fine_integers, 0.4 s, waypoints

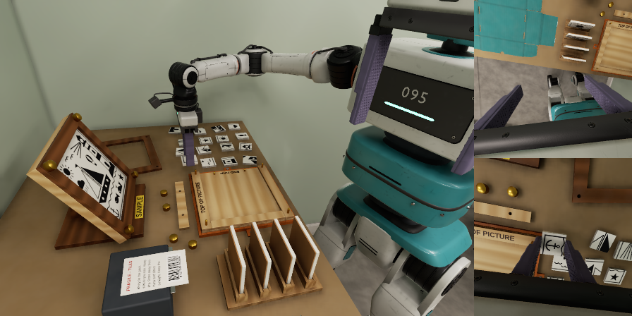R 433 -446 916, -1 0 -100, -26 -97 0, 47. L 358 105 1237, 0 0 -100, 0 -100 0, 128. Base. Camera 708 259 1391, -46 -71 -53, -85 52 5
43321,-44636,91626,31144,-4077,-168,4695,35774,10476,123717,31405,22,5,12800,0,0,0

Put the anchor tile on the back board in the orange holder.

36834,-29497,93147,31505,2846,-884,3714,35785,10478,123714,31402,22,11,12800,-1,0,-2
